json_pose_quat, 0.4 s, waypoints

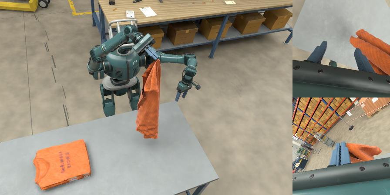R 533 8 1657, 93 33 -17, 18 -81 -55, 2. L 507 258 1225, 19 -23 -96, 35 -90 28, 70. Base. Camera 1332 -424 2407, -58 30 -76, 36 93 9
{"right": {"position": [0.533, 0.008, 1.657], "rotation": [0.291, -0.759, 0.098, -0.574], "gripper": 0.002}, "left": {"position": [0.507, 0.258, 1.225], "rotation": [0.130, 0.971, 0.189, 0.072], "gripper": 0.070}, "base": [0.000, 0.000, 0.000]}

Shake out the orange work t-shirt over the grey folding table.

{"right": {"position": [0.532, 0.008, 1.659], "rotation": [0.374, -0.736, 0.213, -0.523], "gripper": 0.000}, "left": {"position": [0.508, 0.266, 1.226], "rotation": [0.196, 0.934, 0.277, 0.108]}}
